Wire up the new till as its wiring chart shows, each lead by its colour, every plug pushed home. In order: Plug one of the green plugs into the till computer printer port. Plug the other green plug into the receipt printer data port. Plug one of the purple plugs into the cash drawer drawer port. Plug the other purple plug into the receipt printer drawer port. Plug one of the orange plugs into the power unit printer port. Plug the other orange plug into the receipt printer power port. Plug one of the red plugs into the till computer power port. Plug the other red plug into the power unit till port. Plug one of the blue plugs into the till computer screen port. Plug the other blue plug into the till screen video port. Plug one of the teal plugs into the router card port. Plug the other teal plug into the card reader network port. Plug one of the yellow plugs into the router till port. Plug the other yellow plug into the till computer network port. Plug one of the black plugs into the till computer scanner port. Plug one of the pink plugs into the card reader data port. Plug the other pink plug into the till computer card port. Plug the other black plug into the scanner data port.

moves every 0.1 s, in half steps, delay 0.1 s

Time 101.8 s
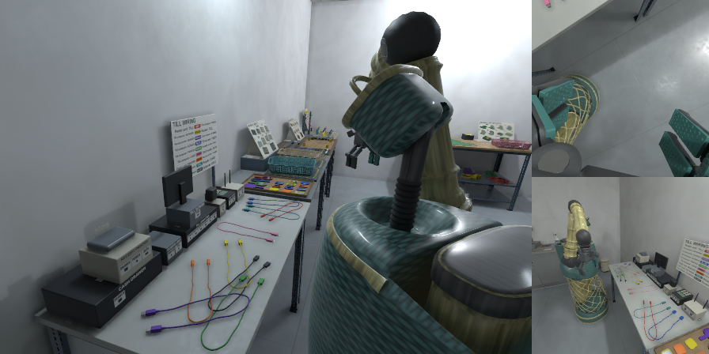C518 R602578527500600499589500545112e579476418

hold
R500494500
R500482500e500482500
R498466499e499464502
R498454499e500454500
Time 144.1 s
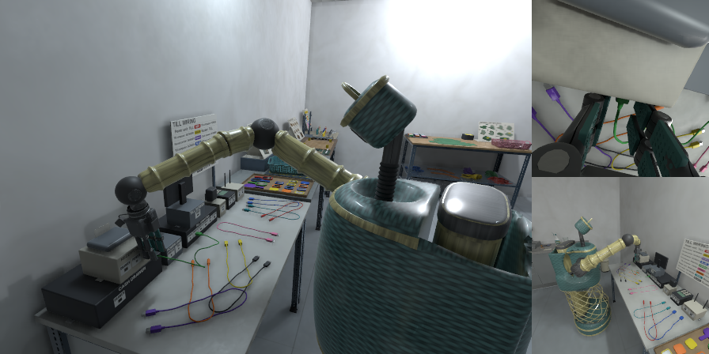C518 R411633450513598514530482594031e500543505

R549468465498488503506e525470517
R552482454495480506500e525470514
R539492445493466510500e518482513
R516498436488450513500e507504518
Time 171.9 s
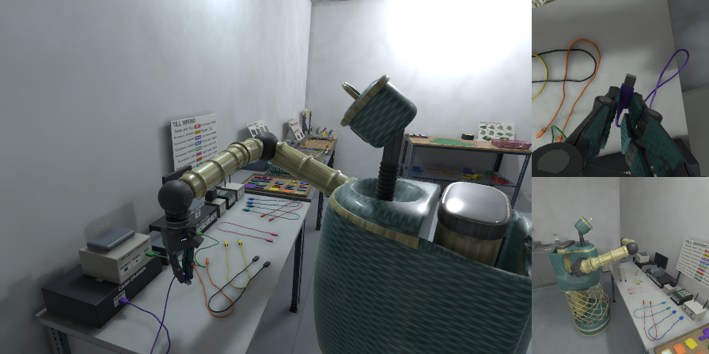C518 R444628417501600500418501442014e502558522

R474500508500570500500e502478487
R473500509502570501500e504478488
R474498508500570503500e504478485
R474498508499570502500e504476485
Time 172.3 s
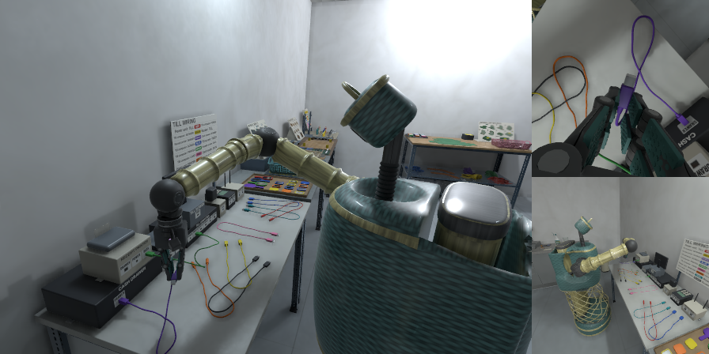C518 R438628419501600500400501492014e502553519

R472500507499570502500e502476484
R473500509500570500500e502476481
R471498508500570500500e502478481
R473498509502570501500e502478481
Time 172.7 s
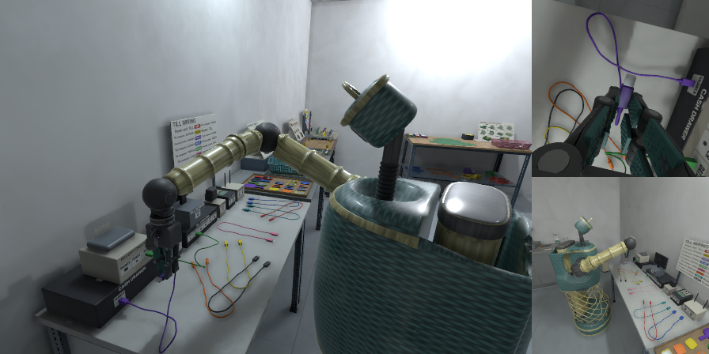C518 R432628420500600499410501543014e503548516

R473498509502570501500e503476480
R474500508499570502500e504474478
R472500507499570502500e503478477
R471500508502570501500e501480476
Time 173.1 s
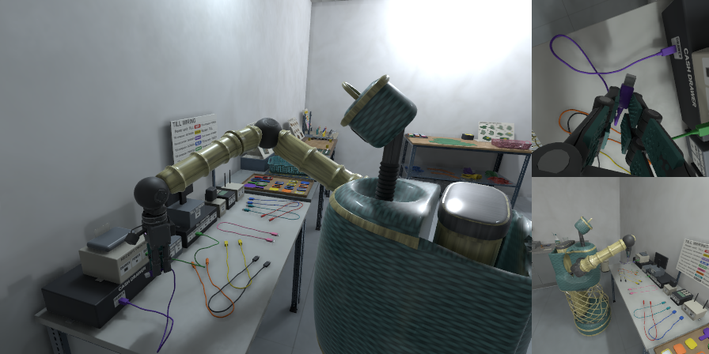C518 R426628422500600499444501583014e503543511

R468500509502570501500e498482473
R463500512500570500500e498482473
R456502515500568500500e495488471
R451514515500560503500e489500472
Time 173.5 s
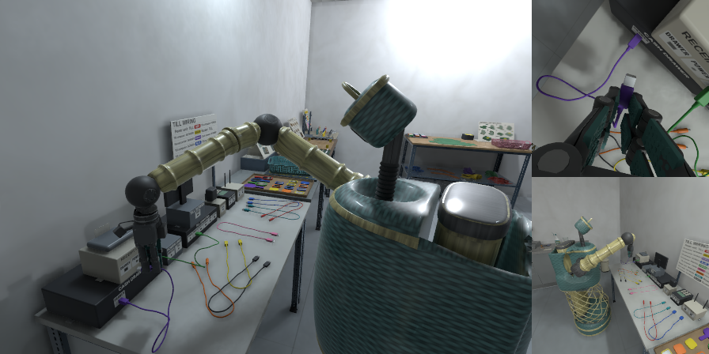C518 R419629424501600500494500600014e503539505

R452526514500548503500
R464532511502528501500
R481530506
R492520501
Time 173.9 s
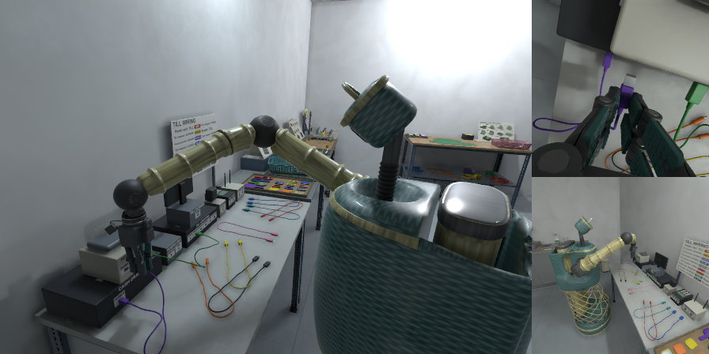C518 R410633427500600500529500596014e499541500

R497506500499500502500
hold
hold
hold
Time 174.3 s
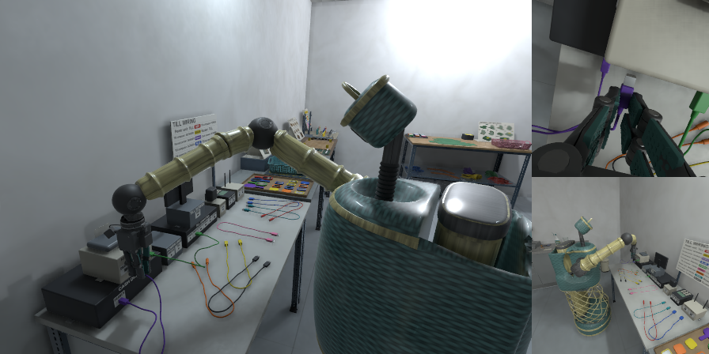C518 R408636427500600500530500595014e499542499

R497498500
R493496502
R489496504
R488498506
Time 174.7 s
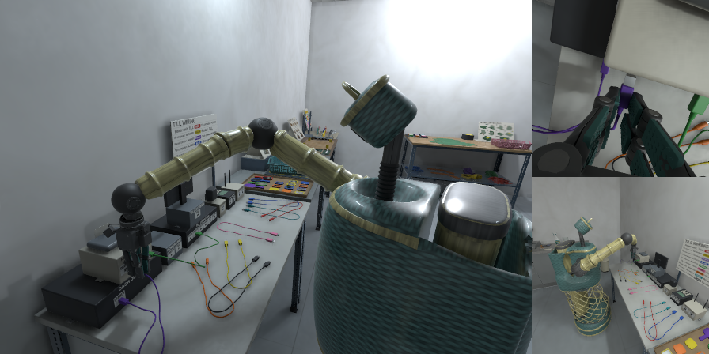C518 R407635428500600500530500595014e498542499

R488500506
R488500503e494510501
R484496505e494510498
R484496505e495506496
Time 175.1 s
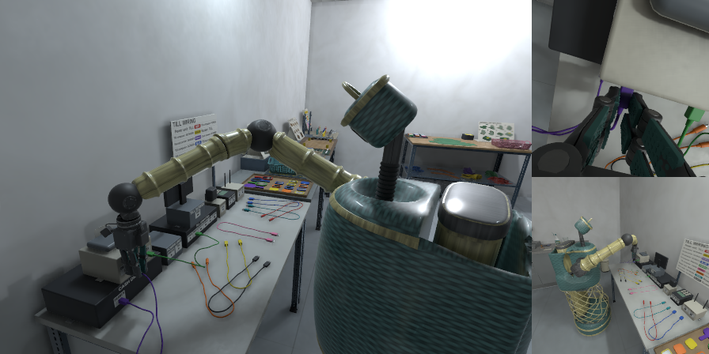C518 R405636429501600500530500595014e497544499

R485496506
R484496505
R485496506
hold
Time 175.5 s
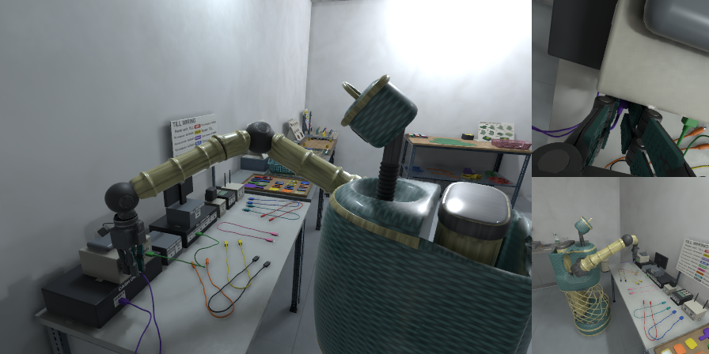C518 R403636429502600499530500595014e496546498

R495496504
R499496502
R502496501
R504496501
hold
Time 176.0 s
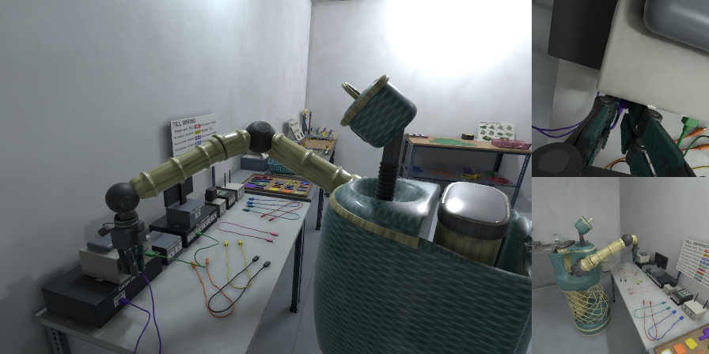C518 R403636429500600500530500595014e497545498

hold
R503496500502502501514
hold
R504496501500500500500
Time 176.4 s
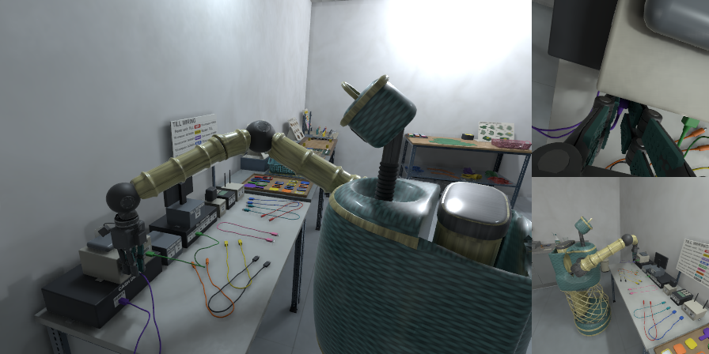C518 R403636429500600500530500595014e497545498

R503498500
R502492497
R509478494
R526466499500502500504
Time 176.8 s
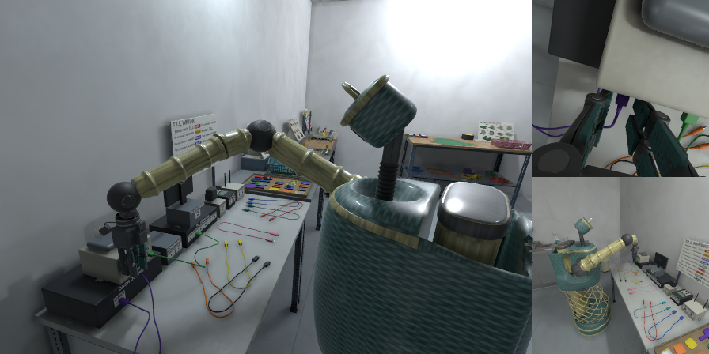C518 R404635429500600500530500595028e497544499

R544464508500506500500e530464523
R563470520500510500510e539460537
R575482530501514498500e548456546
R573490546501522498512e553456550
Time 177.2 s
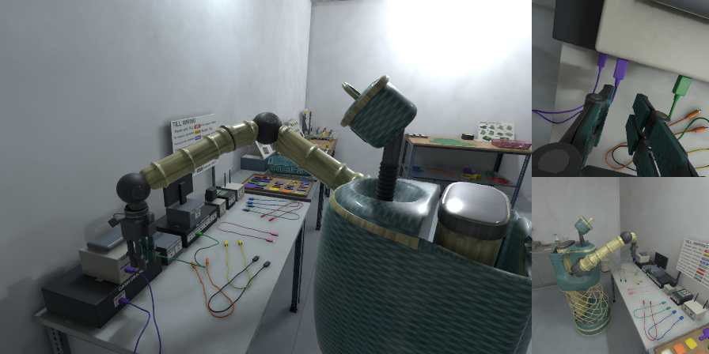C518 R413628431500600500534500594028e504536503

R564494564500530500500e556460552
R553496583498536499500e558466556
R542498597498544499500e558472556
R534502601500546497500e554476551
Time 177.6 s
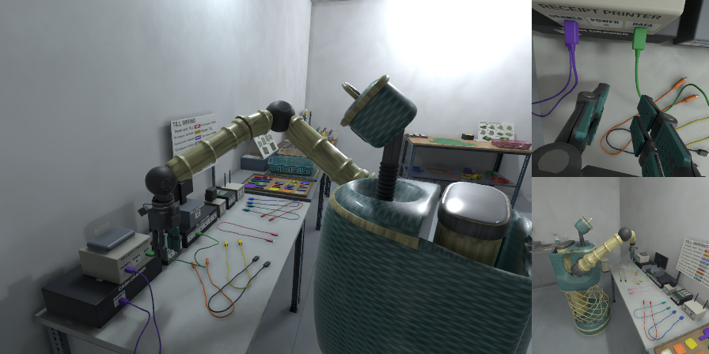C518 R427626444499600500552500585040e516527514

R531508599501542498500e549482547
R527522591501536498500e541490541
R525542579500526500500e529502537
R520560563500518500500e515514534
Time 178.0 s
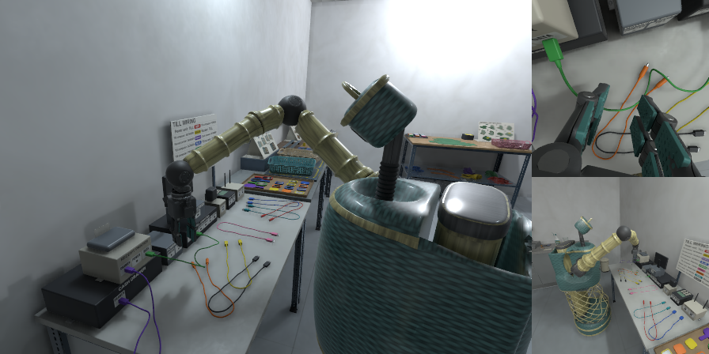C518 R434629465500600500576500565040e527523525

R515570549501512498500e499522524
R510568533501506498500e491524516
R505552514e488520506
R502532504e490512500
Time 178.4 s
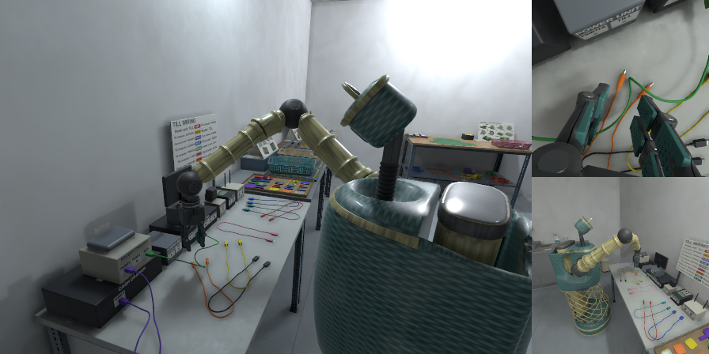C518 R437643476500600500582500557040e528528531

Re496504499
R500502500
hold
R500500497
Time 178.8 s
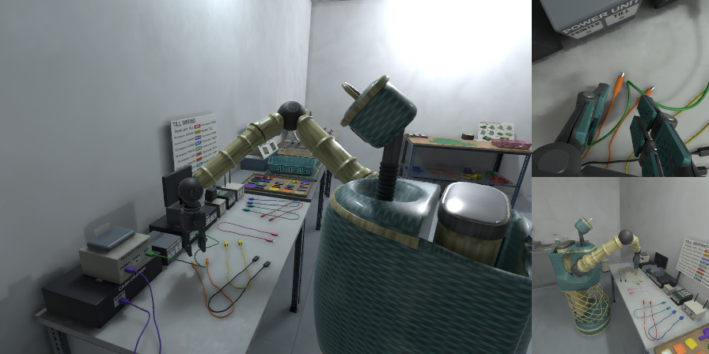C518 R438647477500600500582500557040e527529531

hold
hold
R500498497
hold
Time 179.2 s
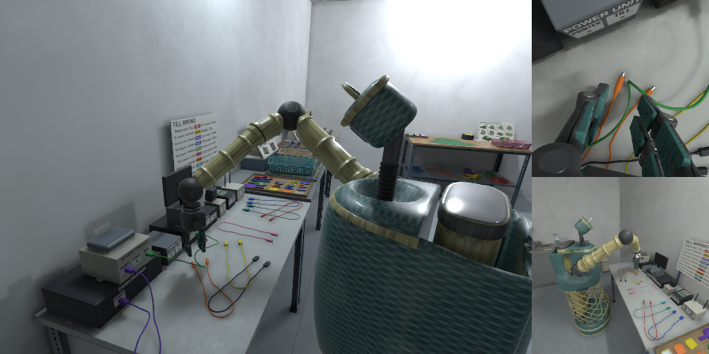C518 R438647476500600500582500557040e526529531

hold
hold
R498514499500502500495
R498530496500506500486
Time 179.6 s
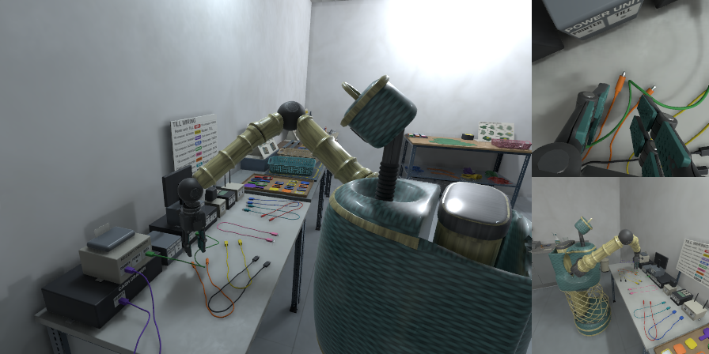C518 R438647476500600500582500557040e526529531

R496544495500506500500
R498550496500506500494e478522496
R498550496499506502500e478524499
R498548496499506502500e481520496
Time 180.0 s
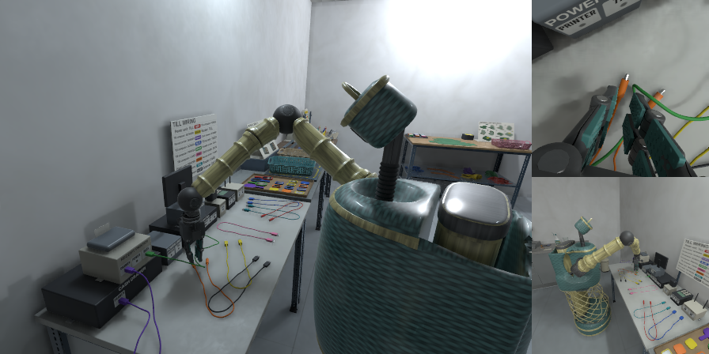C518 R437657475501600500585500553020e522532529

R500538497e482516494
R501530498e487514498
R500516497e491508498
Re497502498
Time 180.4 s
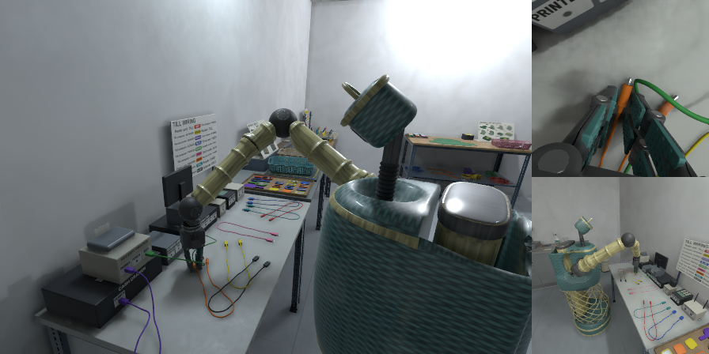C518 R437665475500600500586500551019e519536529

R501502498500500500480
hold
R500502500
hold
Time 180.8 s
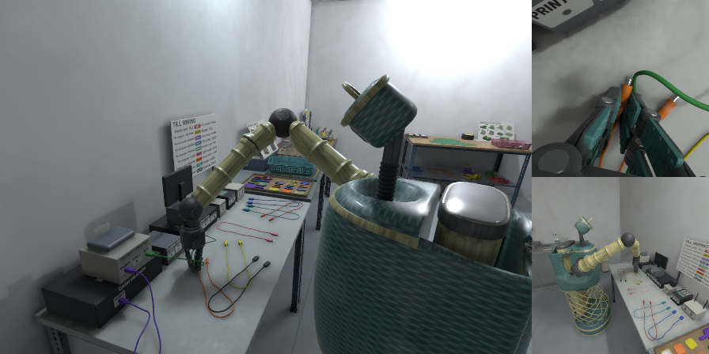C518 R437665474500600500586500551011e518536528

hold
hold
R500486500
R501466498e515486504
R507440490502498501500e524470501
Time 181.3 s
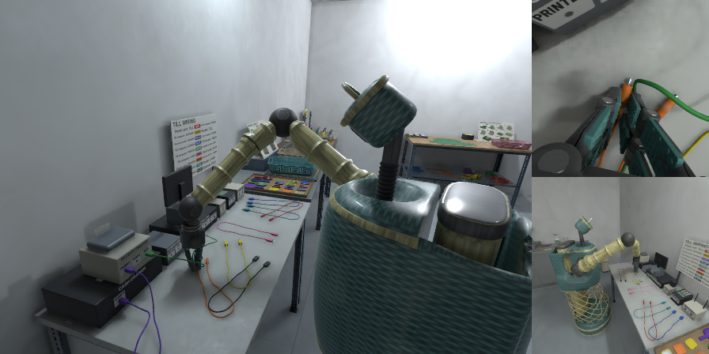C518 R437663474500600500586500551011e519535528

R514420481503496502500e532454491
R523400467504494501500e539438482
R528390456506494502500e545434477
R532384451506492502500e548432473
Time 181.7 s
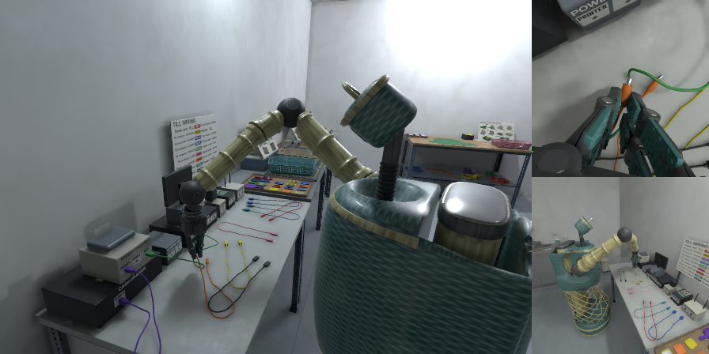C518 R440644469498600502584500554011e526526526

R532382451506492502500e551436473
R531380453505492504500e553438473
R529380455505492504500e553442473
R527378458508492503500e552444471
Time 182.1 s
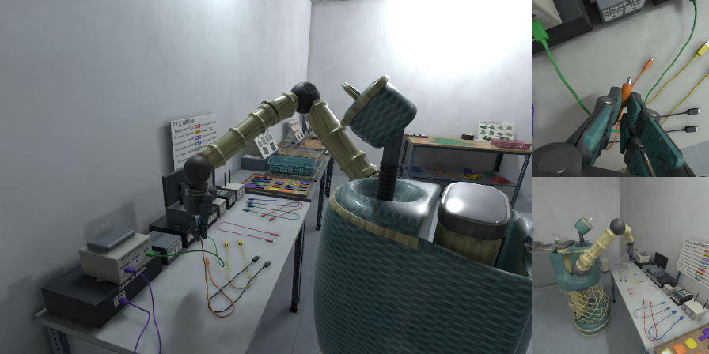C518 R447619459494600507581501559011e537511520

R526378462509492504500e553448470
R524376465508492506500e555452471
R521372469508494506500e555454471
R517372470510494507500e550458467
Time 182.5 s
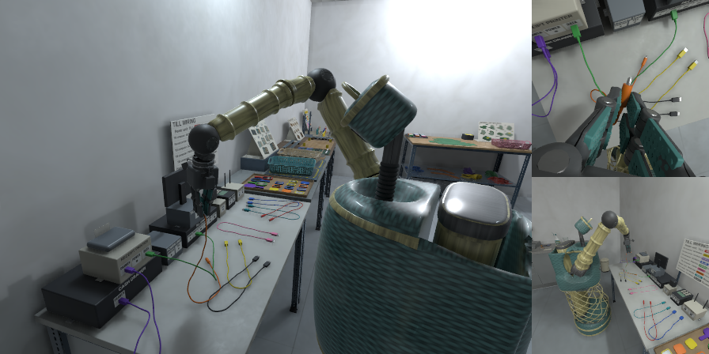C518 R453592451489599512577501563011e549499514

R515372474510492507500e550462467
R513372477510494507500e548464466
R513372480511494508500e545466467
R512374481511494508500e543470467
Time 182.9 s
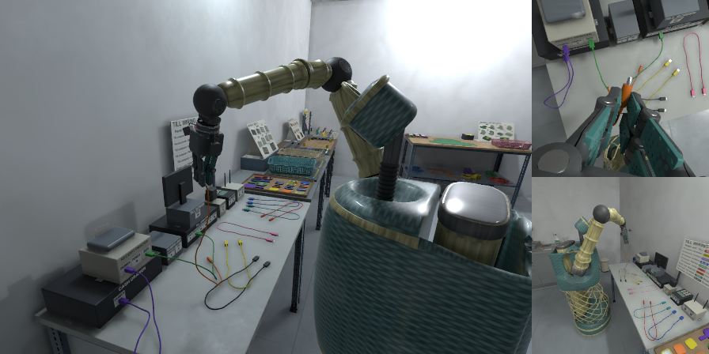C518 R456564446482597519574501567011e560491507

R511378486510496507500e539476469
R508386489506496505500e529480475
R504396491505496504500e521484479
R501404496e513488480
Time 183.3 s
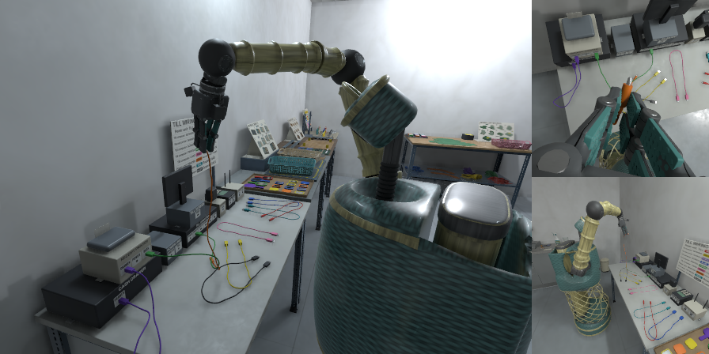C518 R458538443477594523571500570011e568485501

R500412497502498501500e510492480
R500416500e504494481
R500418500e502494481
R498418499e499494479
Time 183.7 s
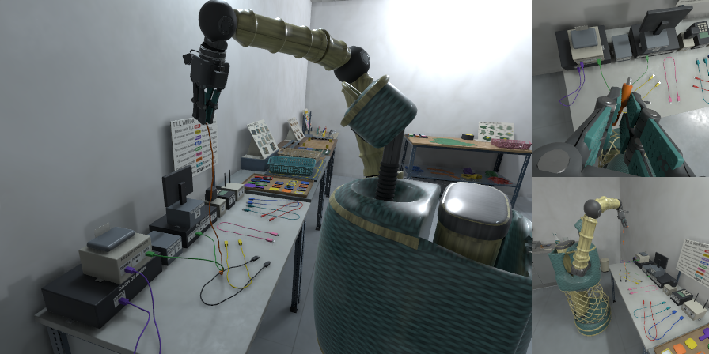C518 R459519443476594524570500571011e571483497

R498418499502498501500e497494475
R498418499e495494474
R501422498e492496474
R500438500
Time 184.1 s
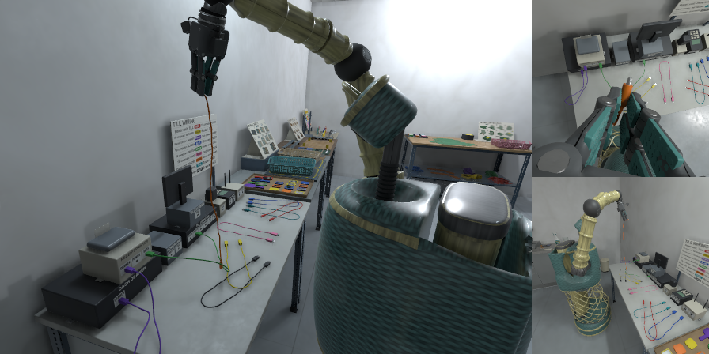C518 R459501443475594524570500572011e570482492

R498458499
R498480499500498500500
hold
R500500500500500500500
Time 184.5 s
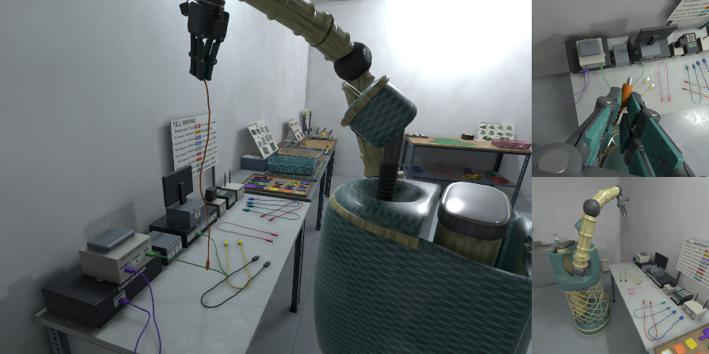C518 R458493442475594524569500572011e569481488

hold
R500502500
R497514508
R496530519
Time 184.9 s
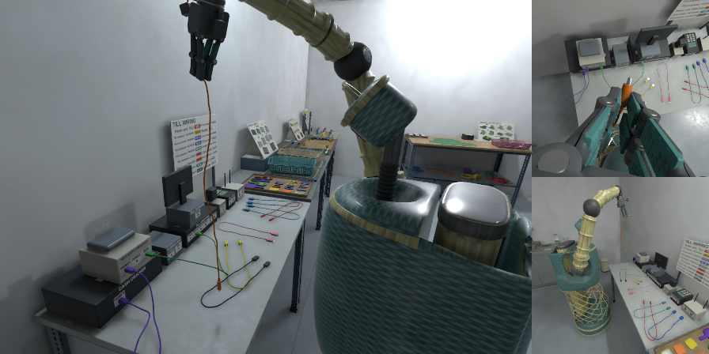C518 R458494443475594524569500572011e569481488

R492552534e505508539
R489568544e504512551
R487574548e503514552
R487570550e504514551
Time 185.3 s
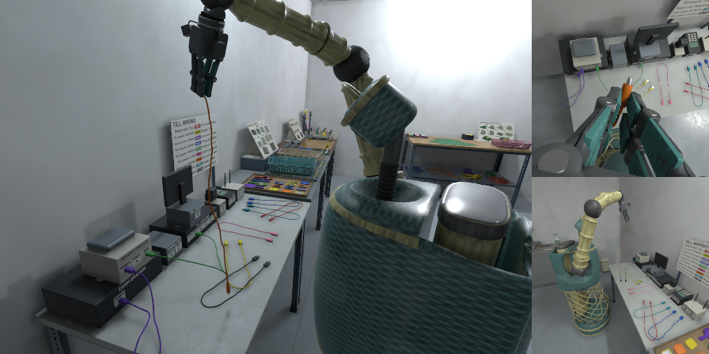C518 R456506450475594524569500572011e570483495

R485558556e504516548
R484542568e502518547
R481522588e500520550
R475508602e499522552
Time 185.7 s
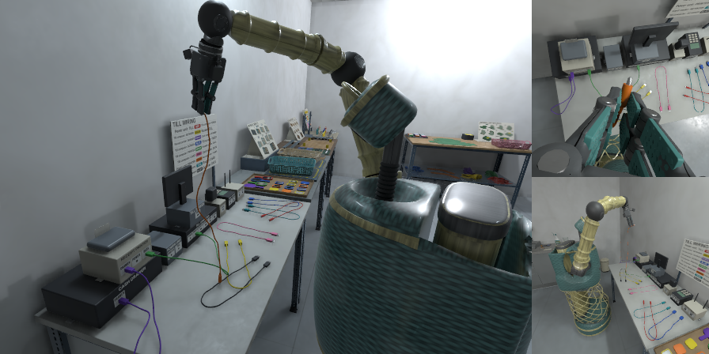C518 R453517464475594524569500572011e571486506

R473508605e497522548
R474516598e496524545
R477536583e497524543
R482560567e500524543
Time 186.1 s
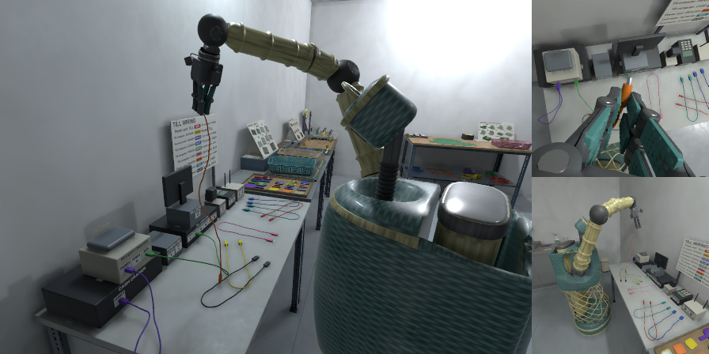C518 R447520486475594523569501572011e570492517

R487584543e500522540
R491600521e498522536
R494616505498500499500e495522534
R497626498497498498500e487526533
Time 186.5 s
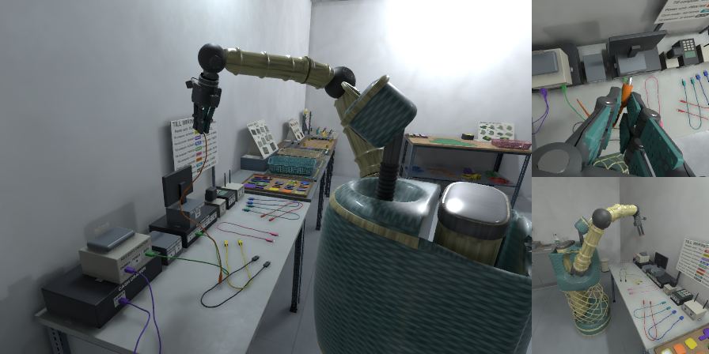C518 R445540494475594524569500572011e570497526

R500632490495496494500e479530534
R502632481492494491500e471534531
R503632472490492490500e464538531
R505632466490490487500e458542529
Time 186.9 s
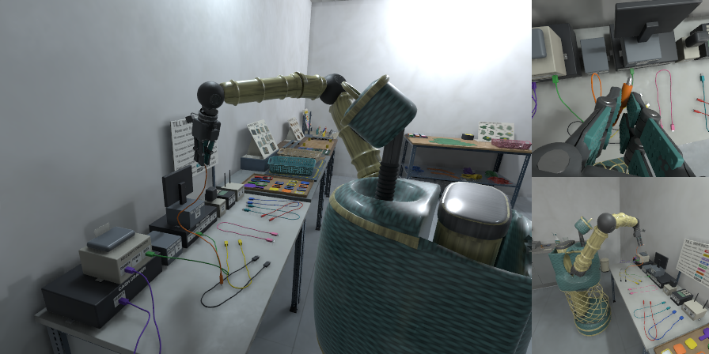C518 R445568491479596519567500574011e566503533

R507630465488490486500e451544525
R506630462486490485500e447548523
R506630462486490485500e444550521
R503630462488490486500e438554518
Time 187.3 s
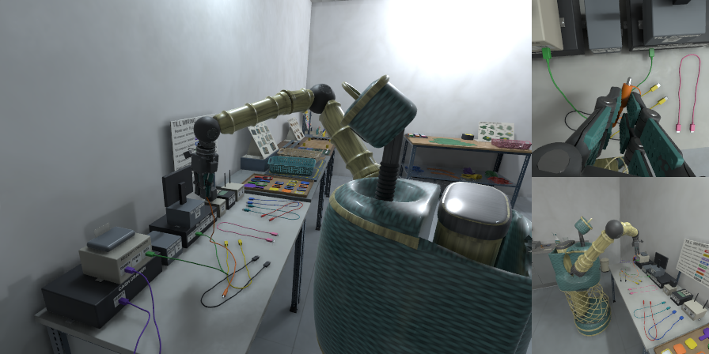C518 R446597484489599509561500579011e555512538

R498628466490488487500e435560516
R489624474491486488500e433564512
R472616484494482491500e431570508
R453606492496478495500e428574503
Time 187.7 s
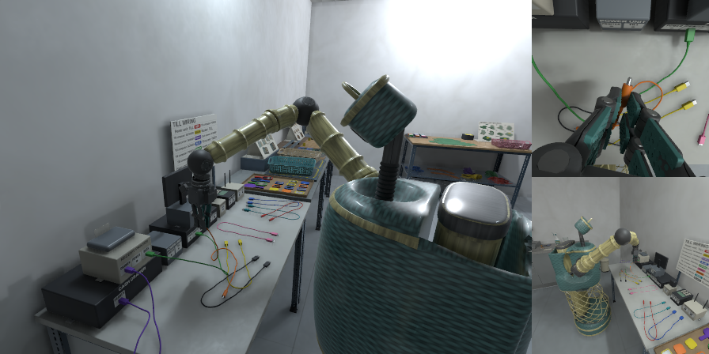C518 R445625477498600502553500585011e541525541

R438598503497474498500e430574500
R432588511498472499500e435570496
R435580513500476503500e445566493
R446572512500484503500e455558493
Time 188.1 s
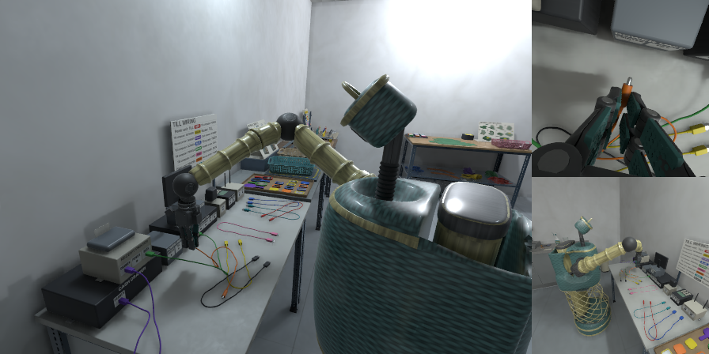C518 R432646478501600500536500593011e525541541

R463554509500492503500e468540493
R477536507e479524494
R489518504e490512497
R496504502502498501500e496506499
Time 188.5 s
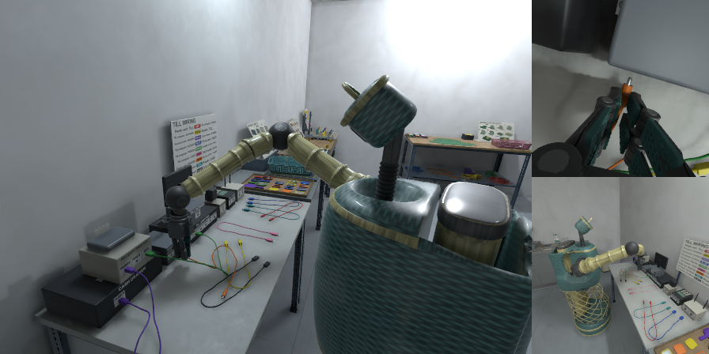C518 R424657480500600500531500595011e518551540

hold
hold
hold
R502500501
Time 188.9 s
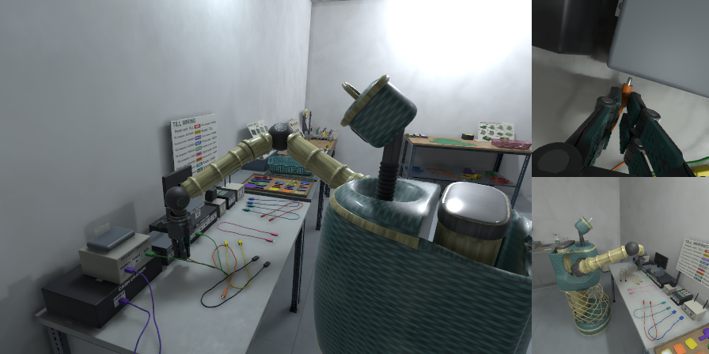C518 R424657480500600500530500595011e517552540

hold
R502500501
hold
hold
R497500500
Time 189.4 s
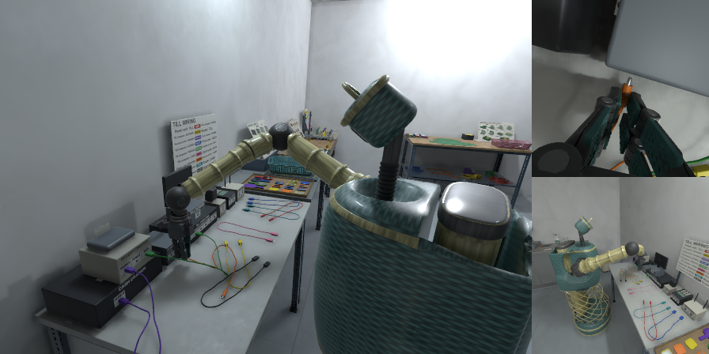C518 R424657480500600500530500595011e518551540

R493500500500502500500
R491500498
R490498500
R488498503
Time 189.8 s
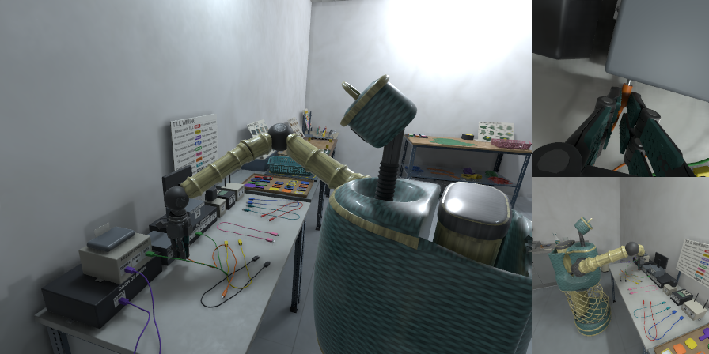C518 R423657480500600500531500595011e517552539

R488500503
R485500506
R485500506
R484502508
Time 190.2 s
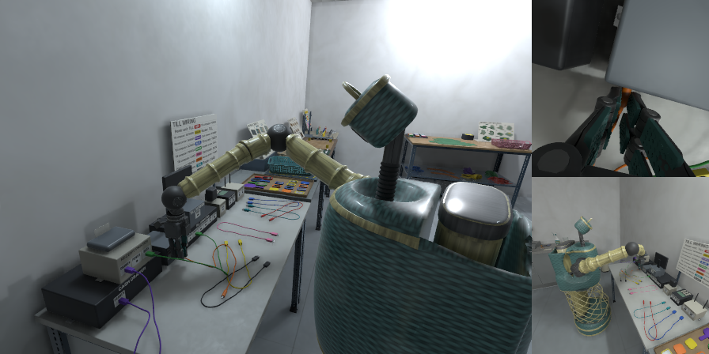C518 R421656480501600500531500595011e516552538

R482502507
hold
hold
R492502504
R496502502
